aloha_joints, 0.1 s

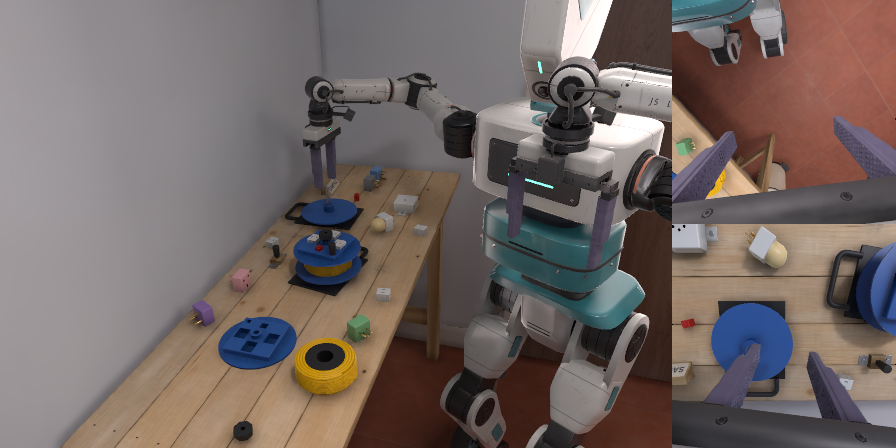R joints 83 123 -73 104 -84 99 -128, 176 -621 161, 0 -1 -100, 94 34 0, 62. L joints 141 40 -103 110 133 -97 68, 337 159 325, 0 0 -100, 0 100 0, 128. Torso joints 318. Base. Camera 1082 536 794, -55 -69 -47, -75 65 -7
[2.456, 0.702, -1.799, 1.916, 2.314, -1.695, 1.182, 1.00, 1.446, 2.147, -1.278, 1.822, -1.462, 1.730, -2.227, 0.48, 0.318, 0.000, 0.000, 0.000]

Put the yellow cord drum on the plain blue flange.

[2.456, 0.703, -1.798, 1.916, 2.314, -1.695, 1.182, 1.00, 1.448, 2.072, -1.255, 1.921, -1.444, 1.740, -2.051, 0.51, 0.318, 0.000, 0.000, 0.000]
